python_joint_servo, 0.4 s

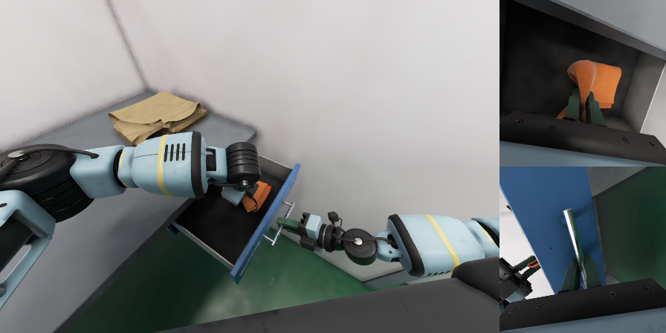R joints 93 63 -113 125 -47 -23 15, 420 -143 718, 57 70 -43, -28 -32 -90, 12. L joints 116 9 -97 97 -115 85 142, 506 -22 788, 30 3 -95, 74 -63 22, 12. Torso joints 336. Base. Head -8 48. Camera 215 -11 1234, 66 -9 -74, -14 -99 0
right.servo_j([1.618, 1.106, -1.978, 2.190, -0.820, -0.405, 0.267])
right.gripper.move(0.012)
left.servo_j([2.021, 0.161, -1.693, 1.698, -2.004, 1.476, 2.475])
left.gripper.move(0.012)
torso.move(0.336)
base.move(0.000, 0.000, 0.000)
head.move(-0.139, 0.838)

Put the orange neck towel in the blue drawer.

right.servo_j([1.620, 1.108, -1.976, 2.190, -0.819, -0.406, 0.267])
right.gripper.move(0.000)
left.servo_j([1.943, 0.246, -1.769, 1.844, -2.149, 1.426, 2.594])
left.gripper.move(0.007)
